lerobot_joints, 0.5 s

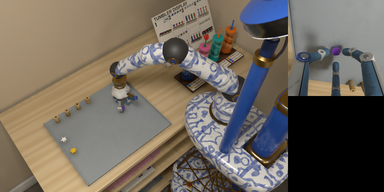R joints -52 45 -20 93 20 45 -50, 459 313 912, 0 1 -100, 28 96 1, 37, tips 0 -26 147, 22 13 146, -23 13 146. Torso joints 593. Base. Camera -294 767 2084, 48 -38 -79, -64 -77 -2
{"j1.pos": -52.1, "j2.pos": 45.1, "j3.pos": -19.9, "j4.pos": 93.3, "j5.pos": 20.4, "j6.pos": 44.9, "j7.pos": -50.5, "grip.pos": 26, "thumb_x.pos": 0.0, "thumb_y.pos": -26.3, "thumb_z.pos": 146.6, "index_x.pos": 22.5, "index_y.pos": 13.1, "index_z.pos": 146.5, "middle_x.pos": -23.1, "middle_y.pos": 13.0, "middle_z.pos": 146.2, "t1.pos": 593.4, "forward.pos": 0.0, "left.pos": 0.0, "turn_left.pos": 0.0}

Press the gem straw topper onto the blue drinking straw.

{"j1.pos": -50.1, "j2.pos": 48.2, "j3.pos": -17.2, "j4.pos": 92.9, "j5.pos": 19.7, "j6.pos": 41.7, "j7.pos": -55.8, "grip.pos": 26, "thumb_x.pos": 0.0, "thumb_y.pos": -26.5, "thumb_z.pos": 145.9, "index_x.pos": 23.0, "index_y.pos": 13.4, "index_z.pos": 145.9, "middle_x.pos": -24.0, "middle_y.pos": 13.3, "middle_z.pos": 146.2, "t1.pos": 593.4, "forward.pos": 0.0, "left.pos": 0.0, "turn_left.pos": 0.0}
